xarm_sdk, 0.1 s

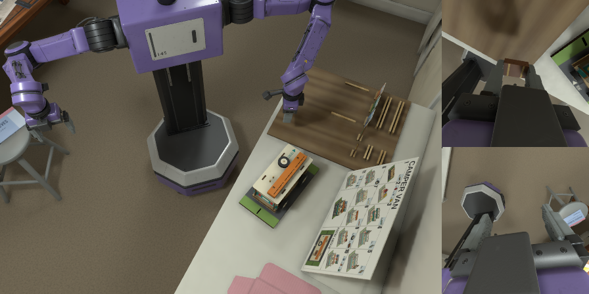R 330 -460 231, 0 0 -100, 0 -100 0, 94. L 391 337 92, 0 0 -100, 94 -34 -1, 41. Base. Camera 1124 -91 1298, -48 11 -87, 27 96 -3
right.set_servo_cartesian([329.9, -459.6, 231.0, -180.0, -0.1, 0.1])
right.set_gripper_position(850)
left.set_servo_cartesian([390.7, 336.7, 92.4, -179.7, -0.1, 70.1])
left.set_gripper_position(372)
base.move(0.0, 0.0, 0.0)

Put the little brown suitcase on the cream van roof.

right.set_servo_cartesian([329.7, -459.9, 231.0, -179.9, 0.0, 0.1])
left.set_servo_cartesian([445.2, 301.7, 126.3, -179.7, -0.1, 62.1])
left.set_gripper_position(281)
